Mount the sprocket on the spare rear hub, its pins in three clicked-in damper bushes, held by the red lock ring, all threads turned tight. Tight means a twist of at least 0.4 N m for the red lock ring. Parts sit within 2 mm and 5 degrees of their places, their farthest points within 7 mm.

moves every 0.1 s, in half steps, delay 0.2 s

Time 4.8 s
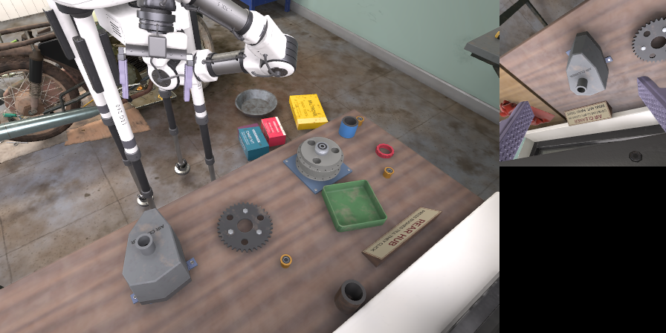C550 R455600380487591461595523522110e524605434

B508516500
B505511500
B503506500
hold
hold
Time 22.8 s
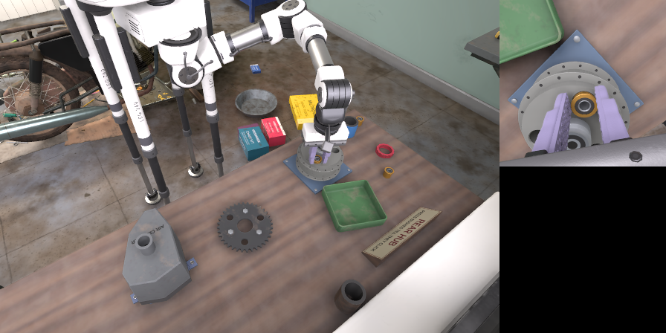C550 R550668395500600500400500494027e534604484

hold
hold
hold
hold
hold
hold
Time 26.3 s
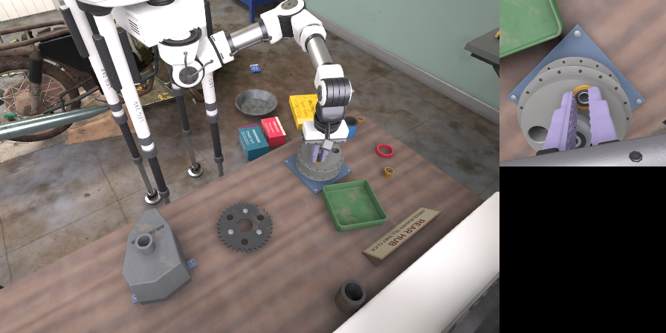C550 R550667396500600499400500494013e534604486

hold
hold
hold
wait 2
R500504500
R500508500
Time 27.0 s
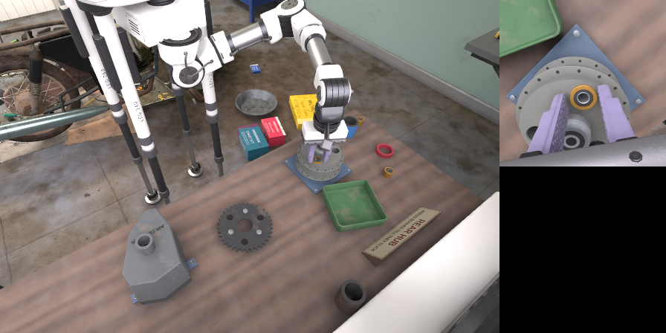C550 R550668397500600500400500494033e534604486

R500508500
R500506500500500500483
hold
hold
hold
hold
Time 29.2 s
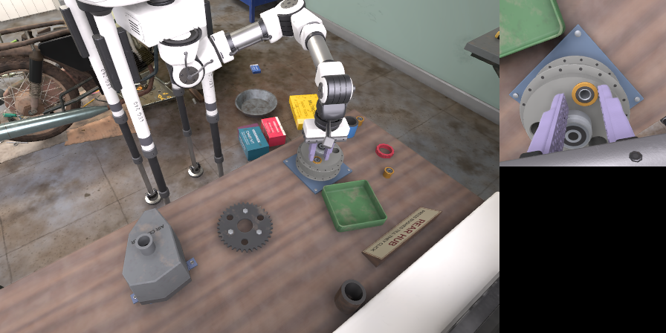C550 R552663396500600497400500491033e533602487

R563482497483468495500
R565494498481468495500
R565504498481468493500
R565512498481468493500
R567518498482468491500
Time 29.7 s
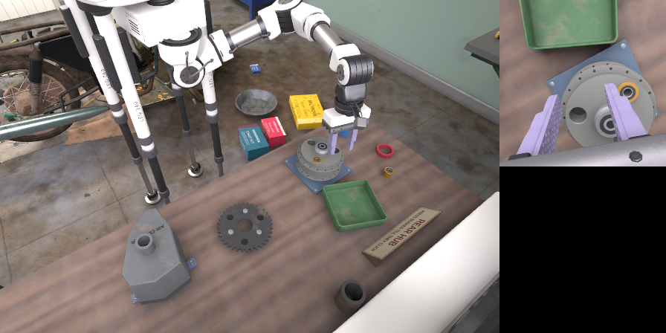C550 R567657396507598483407500463046e532604491

R566522500483468489500
R566524500485466490500
R566528500485466488500
R566532500486468486500
R566532500486468486500
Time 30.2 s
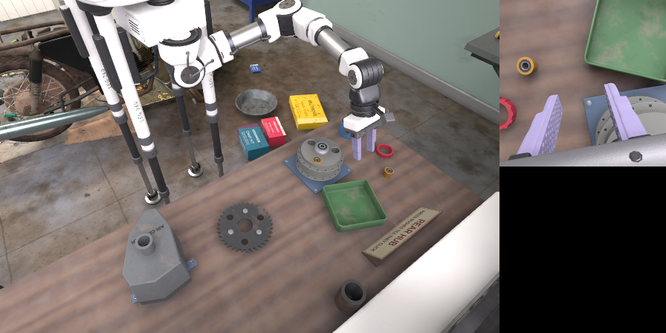C550 R587663395524593472424500435046e533608493

R566532500486468486500
R566532502489468485500
R557530503491472486500
R547530501492478486500
R533528502495484490500
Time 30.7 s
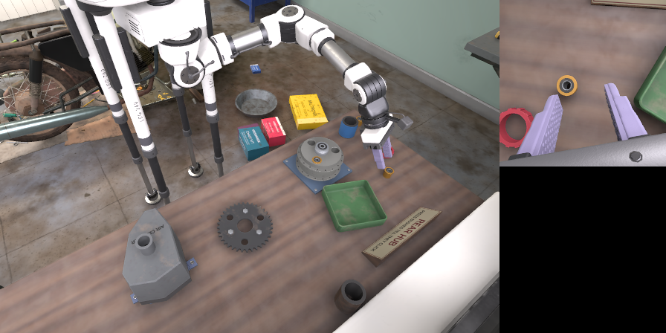C550 R603671396542586471444500417046e535613491

R519522501498492495500
R506514500499496497500
hold
hold
hold
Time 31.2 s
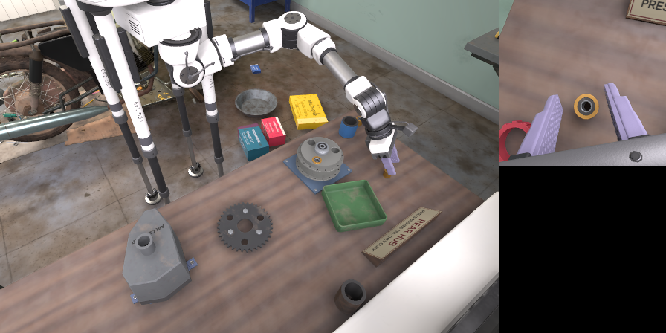C550 R609677396550582473453500412046e536615490

R500510500
R500518500
R500520500
R500516500
hold
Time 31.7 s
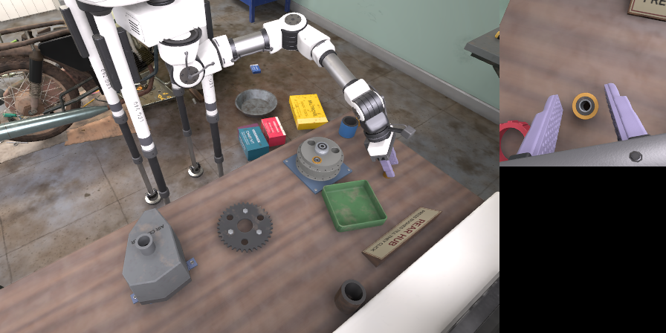C550 R609680396550582474453500412046e536617490

R500502500
R500500500500500500470
hold
hold
hold
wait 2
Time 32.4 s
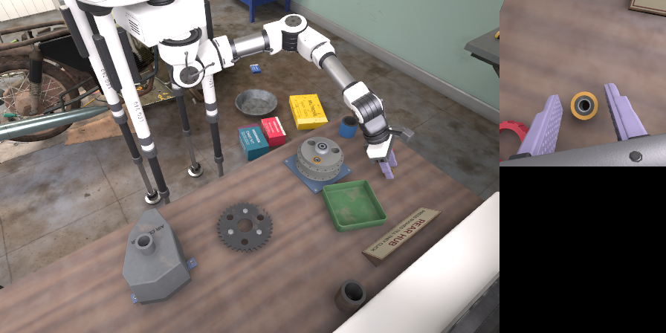C550 R609681396550582473453500412035e536617490

hold
hold
R500486500
R496472500
R476456506
R455446510
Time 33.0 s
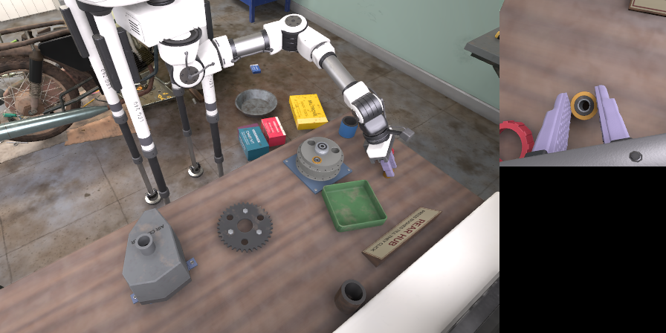C550 R609678396550582473453500412027e536616490

R436438516
R420438518
R413440520
R410444521e472476545
R410452521e476494546
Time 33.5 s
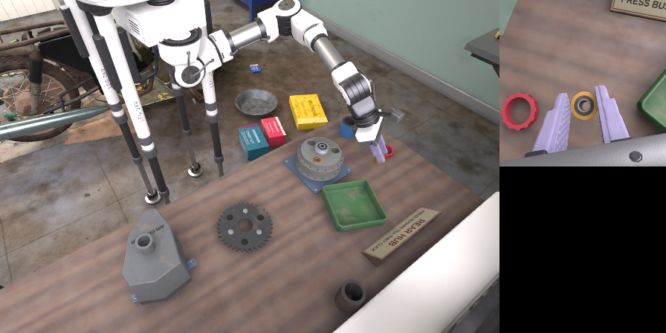C550 R594664400550582473453500412027e529604500

R413462520e476492540
R424480518e475484531
R438494515
R458506509
R474508505
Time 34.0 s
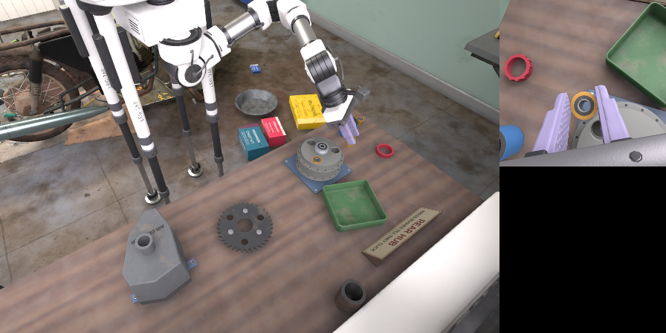C550 R570654405550582473453500412027e522601509

R489508502
hold
hold
hold
R500510500
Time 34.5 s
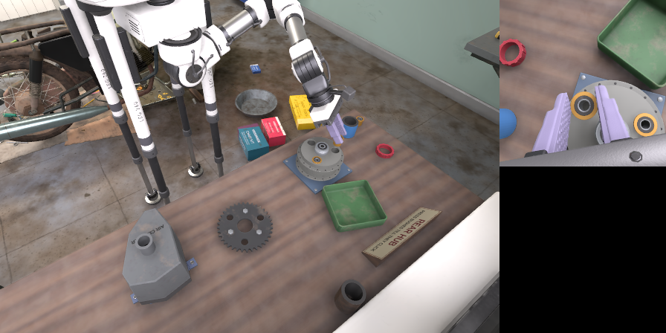C550 R567655406550582473453500412027e522601511

R500522500
R500530500
R500530500
R500528500
R500524500
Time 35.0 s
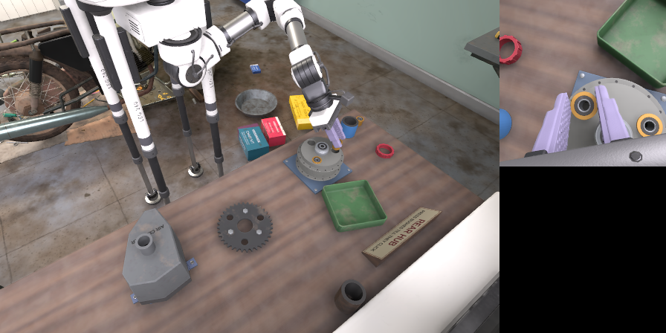C550 R567661406550582473453500412027e523603511

R500522500
R500518500500502500510
R500510500500502500505
hold
hold
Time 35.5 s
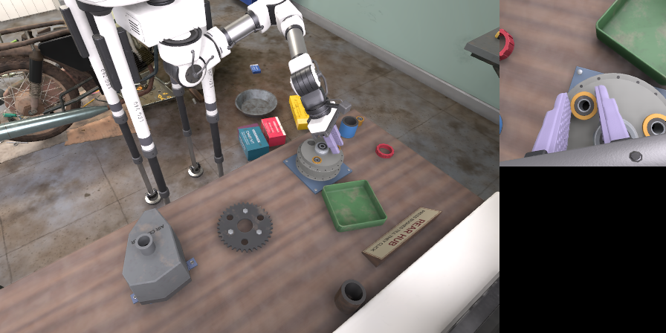C550 R567666406550582473452500412027e524606511

hold
hold
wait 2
R500494500
R500488500
hold
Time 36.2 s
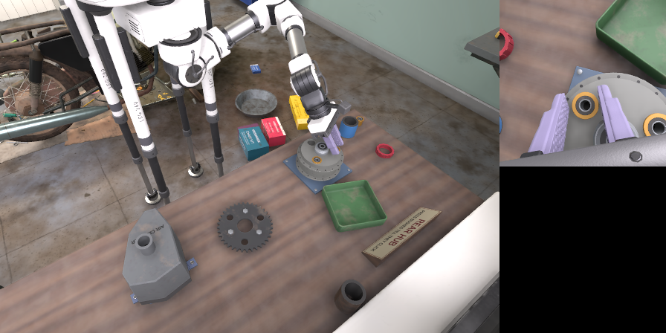C550 R567666406550582473452500412032e524606511

hold
hold
R500500500500500500482
hold
hold
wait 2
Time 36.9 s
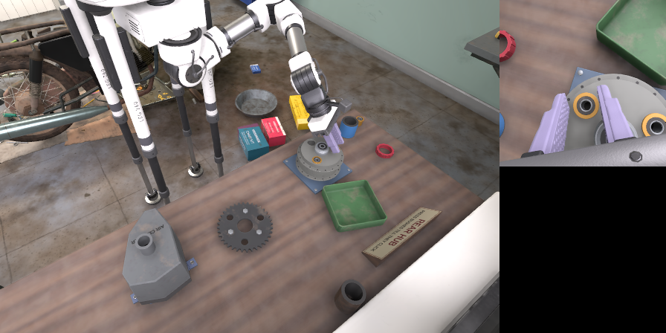C550 R567665406550582473452500412016e523605511

hold
R501502498
R501510498
R503518499
R503522499
R504530500
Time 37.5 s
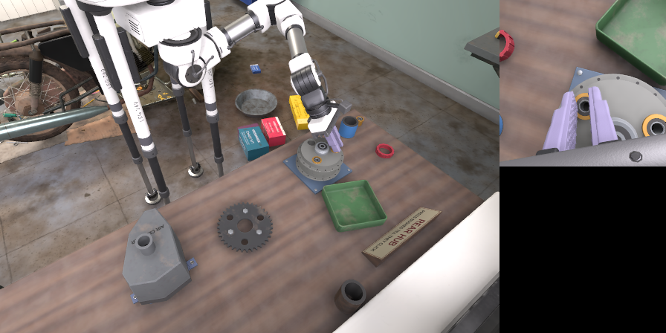C550 R567666406550582473452500412014e524606510

R505540498
R507542498
R507544498
R507538498
R504526500
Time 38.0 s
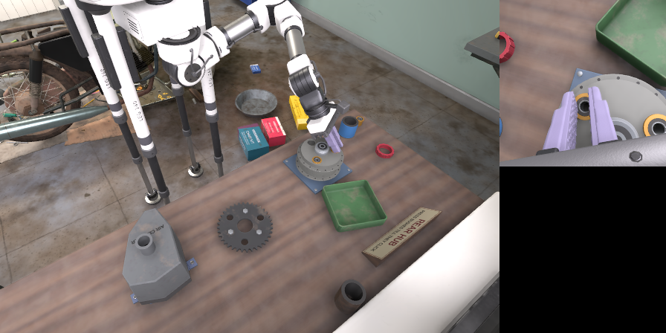C550 R567666406552581472452500412014e524607511

R502512501
R500498500503498503500
R500490500501498503518
R500490500
hold
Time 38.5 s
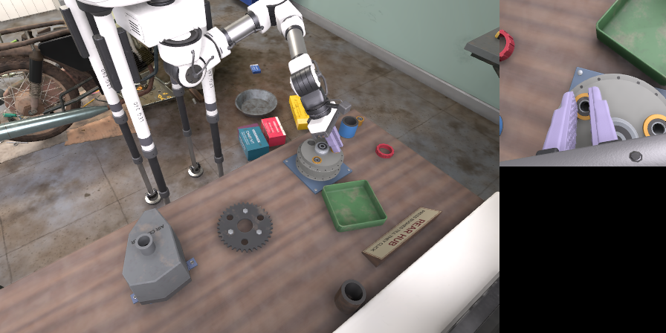C550 R567665406550582473453500412014e524606510

hold
hold
hold
R500504500
R500512500
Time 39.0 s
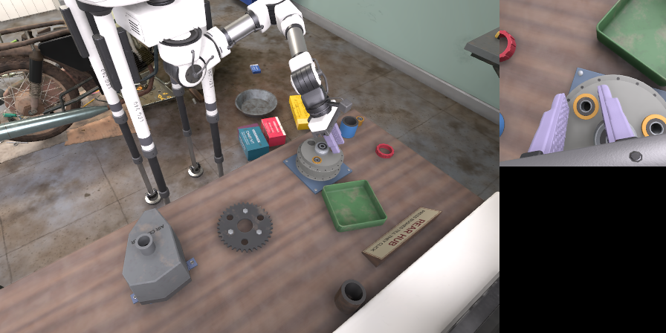C550 R567665406550582473453500412032e524605510

R500514500
hold
hold
R498500499500500500484
hold
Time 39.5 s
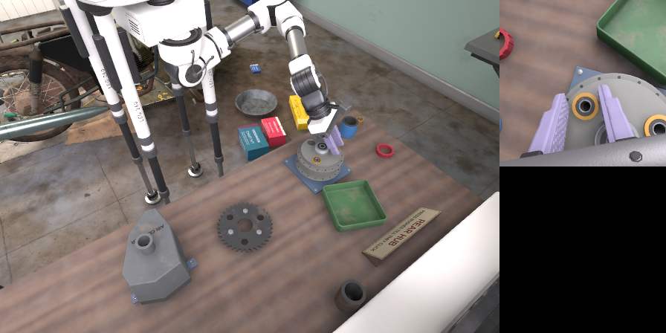C550 R567667406550582473453500412032e524606510

R500500500
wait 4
R500498500
R500496500
hold
hold
R500496500500500500510
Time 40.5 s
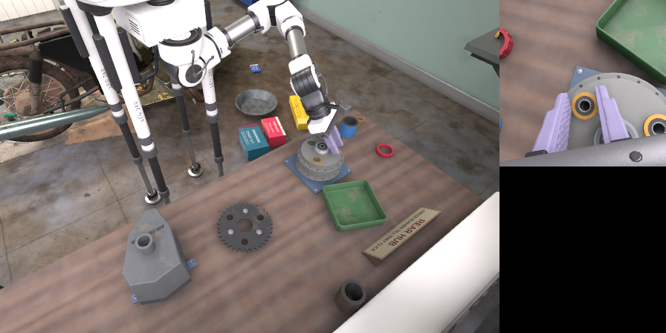C550 R567667406549583473453500412027e524606510

R500496500500500500506
hold
hold
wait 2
R501494503
R501480503
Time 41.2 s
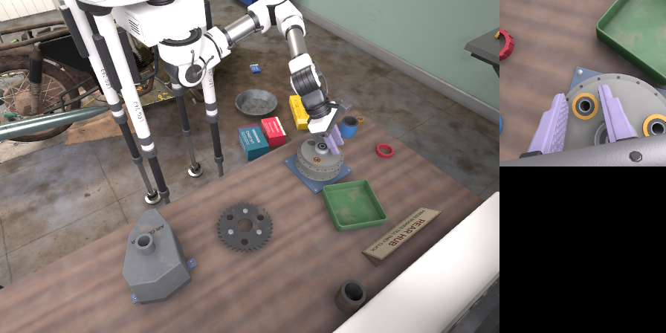C550 R567666406550583473453500412033e524606510

R511468515500494500500
R527460541500484500500
R545468567500474500513
R557486585500466500500
R564506594502462501500e477490525
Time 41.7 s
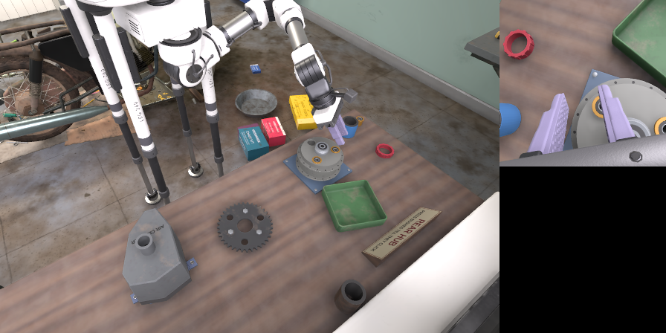C550 R572658414552583479462500407033e520602514

R565516596502462501500
R565520596500462500500
R565524598500462500500
R562528595500462500500
R559534590500464500500
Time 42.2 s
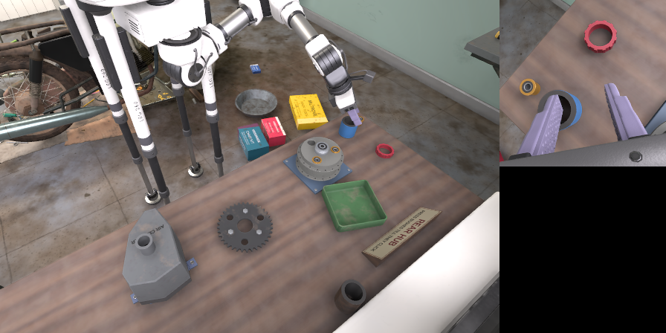C550 R590662440556583498497500400046e516603520

R548544575499470502500
R535550552502480501500
R519544529502488501500
R508532512
R502520505
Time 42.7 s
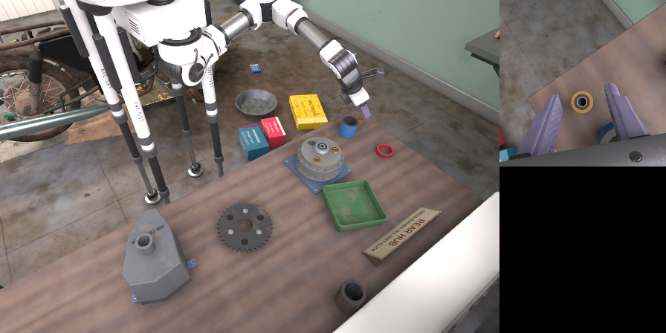C550 R601673457554584512520501402046e517609522

hold
hold
hold
R500510500
R500520500498498499500
R500524500
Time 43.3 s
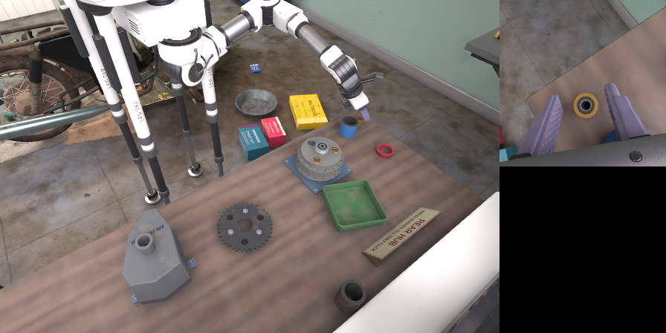C550 R602677457554584512521501402046e517611522

R502518501
R500510500
hold
hold
R500500500500500500470
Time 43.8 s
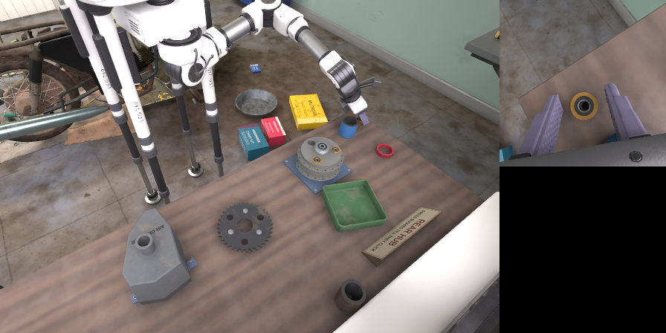C550 R602681457554584512522500402046e518613522

hold
hold
hold
hold
hold
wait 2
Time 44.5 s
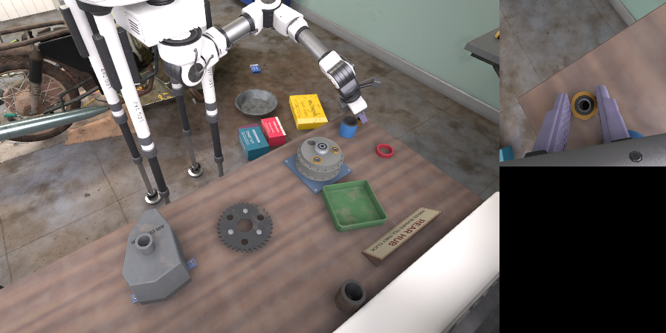C550 R602681457554584512522500402027e518613522

R500486500
R500470500
R495442496500502500500
R487422489500506500500
R467418470500514500500
R445428453500522500500
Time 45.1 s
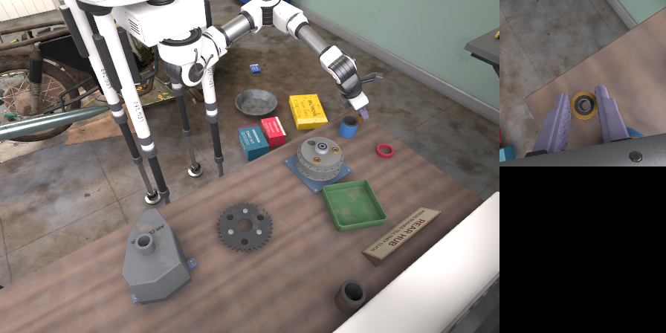C550 R601672457554583511521500402027e516608522

R429446440500526500500
R420464430500530500500e492504510
R414476428502532501500e498514510
R414480428500534500500e499504502
R415482426500534500500e501494496
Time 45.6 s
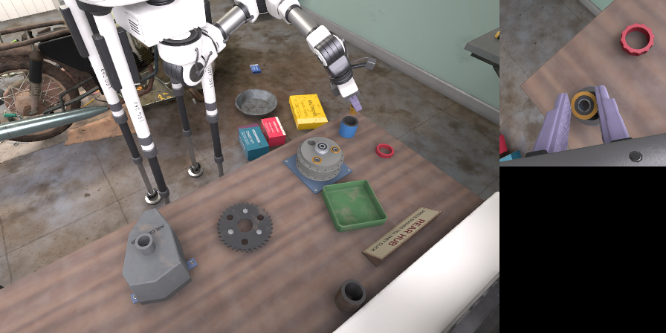C550 R584656442555583499498500400027e512603524

R413484425499532502500
R414486428499532502500
R419490432500532500500
R431500441500526500500
R445510453499520502500
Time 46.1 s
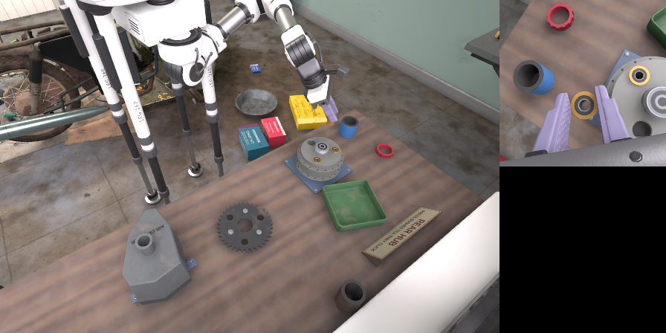C550 R559652421552583481465500406027e513601522

R466516472499514502500
R482516485500508500500
R492510493
hold
hold
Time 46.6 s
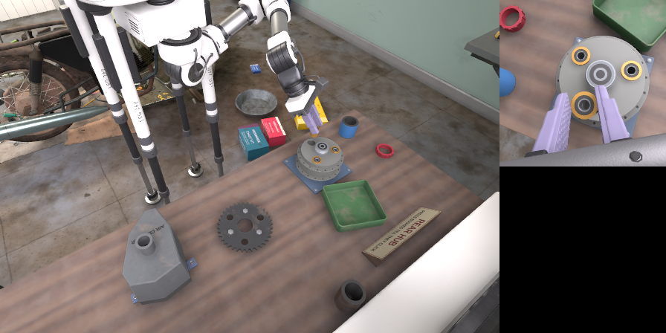C550 R550655414549583475455500411027e516602519

hold
hold
R502512501
R501524503
R499532502
R500532500
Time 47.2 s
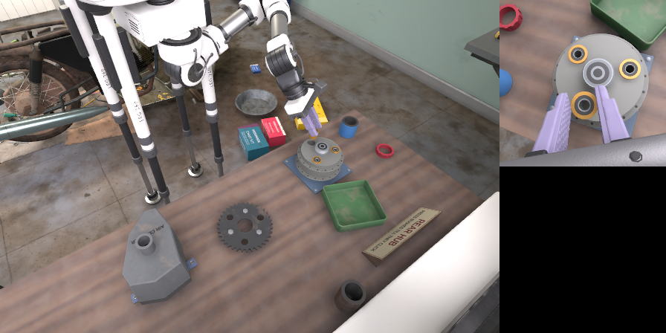C550 R550658414549583475455500411027e517603519

R500530500
R500526500
R500522500
R500518500500500500510
R500510500500500500506
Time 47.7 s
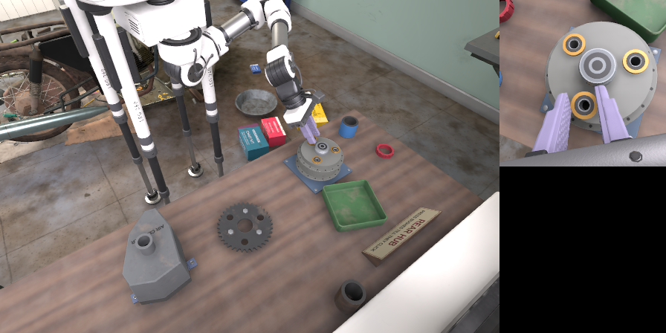C550 R550665414549583475455500411027e518607519

hold
R500500500
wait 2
R500494500
R500490500
R500492500
